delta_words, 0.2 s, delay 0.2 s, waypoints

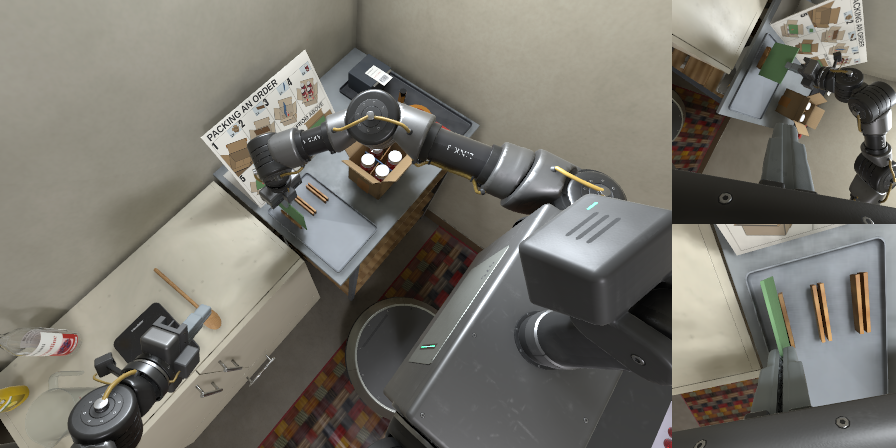R -167 895 412, 0 100 0, 67 0 74, 2. L -255 619 67, 23 64 73, 19 -77 61, 0. Base. Camera 1036, -2 93 36, 100 2 0

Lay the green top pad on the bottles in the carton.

R right 8 up 63 near 8 tipnear 1 cw 18 tipleft 9 open 2 L right 0 B500500500
